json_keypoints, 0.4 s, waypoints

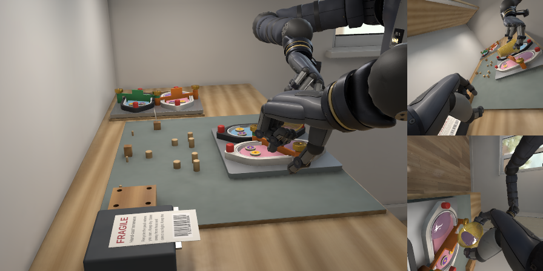R 419 82 124, 59 32 -74, -48 88 0, 54, tips 16 11 125, 24 81 126, 7 79 125, -10 43 56, -22 41 51. L 523 368 146, 19 -36 -91, -42 81 -41, 17, tips 15 -24 124, 15 -69 125, 6 -43 74, -10 -40 66, -21 -39 60. Base. Camera 683 869 360, -8 -94 -33, -99 10 -3
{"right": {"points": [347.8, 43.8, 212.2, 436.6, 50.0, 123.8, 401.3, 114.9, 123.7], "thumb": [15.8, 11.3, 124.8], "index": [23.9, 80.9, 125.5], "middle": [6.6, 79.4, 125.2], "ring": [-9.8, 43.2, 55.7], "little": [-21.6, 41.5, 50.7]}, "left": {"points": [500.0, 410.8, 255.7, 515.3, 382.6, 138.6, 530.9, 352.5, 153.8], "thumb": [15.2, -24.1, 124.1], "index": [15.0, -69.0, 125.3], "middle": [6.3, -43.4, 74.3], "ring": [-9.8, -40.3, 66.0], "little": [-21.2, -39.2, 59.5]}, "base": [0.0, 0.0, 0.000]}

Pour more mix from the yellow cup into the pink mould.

{"right": {"points": [337.4, 38.4, 201.0, 428.9, 54.9, 119.6, 400.7, 106.8, 119.8], "thumb": [16.3, 22.2, 123.9], "index": [23.6, 76.3, 124.5], "middle": [6.3, 74.1, 123.8], "ring": [-10.0, 43.4, 55.5], "little": [-21.2, 41.5, 50.7]}, "left": {"points": [500.0, 410.0, 256.7, 515.4, 382.0, 139.5, 531.0, 352.0, 154.6], "thumb": [15.1, -23.9, 124.1], "index": [15.4, -68.6, 125.4], "middle": [6.0, -43.4, 74.5], "ring": [-9.7, -40.3, 65.6], "little": [-21.2, -39.2, 58.6]}}
